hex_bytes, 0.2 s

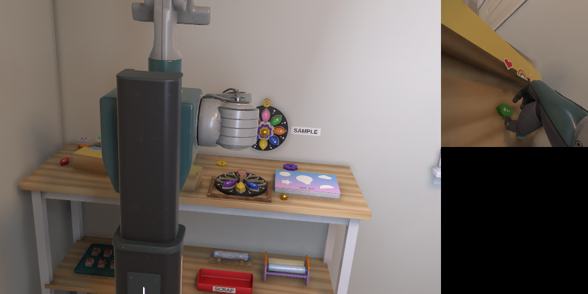R -248 602 1541, -23 94 24, -74 0 -68, 22, tips 15 21 124, 15 73 125, 6 43 74, -10 40 66, -22 39 59. Base. Camera 639, 2 34 94, 100 -5 0

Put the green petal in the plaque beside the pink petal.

8347D87F380D7FF82DC3C800800800800800800800800800800800800800800800800800800
